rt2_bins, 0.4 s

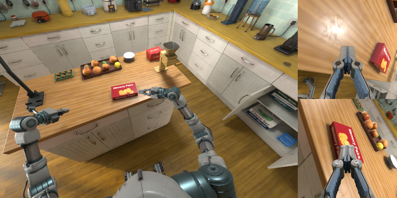R 581 -95 639, 55 78 -29, 70 -24 68, 0. L 592 388 591, 67 -32 -68, 43 -58 69, 0. Base. Head -15 53. Camera 95 -17 1212, 58 -16 -80, -26 -97 0

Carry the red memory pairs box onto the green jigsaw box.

0 165 117 107 99 90 115 255 160 59 120 82 111 138 255 128 128 128 128 128
